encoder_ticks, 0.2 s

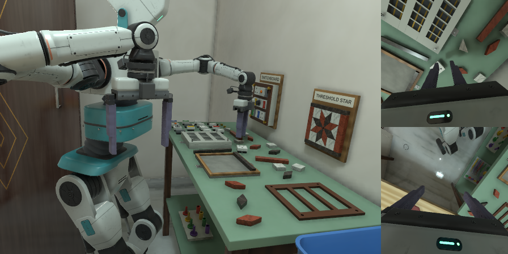R joints 123 83 -103 133 -73 102 -90, 300 -330 181, 0 0 -100, 63 78 0, 128. L joints 102 54 -108 94 96 -80 20, 489 311 74, 1 0 -100, 31 95 0, 36. Torso joints 340. Base. Camera 594 -890 392, -27 93 -25, 95 30 6
3448,2989,877,3557,1213,3206,1025,128,3203,2666,818,3122,3141,1133,2279,36,340,0,0,2048

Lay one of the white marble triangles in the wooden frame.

3448,2988,877,3557,1213,3206,1025,128,3211,2735,810,3117,3134,1125,2325,36,341,0,0,2048
